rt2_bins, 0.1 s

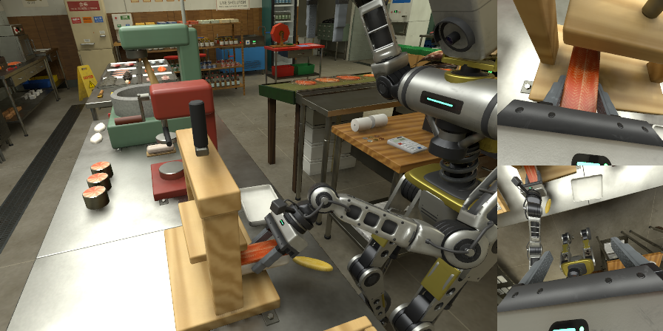R 384 -126 1337, 0 0 -100, 0 -100 0, 110. L 636 67 889, 76 -4 -64, -6 -100 0, 51. Camera 792 546 1397, -26 -84 -47, -95 32 -3

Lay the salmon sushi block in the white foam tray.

0 128 128 128 128 128 128 0 121 122 130 128 128 121 141
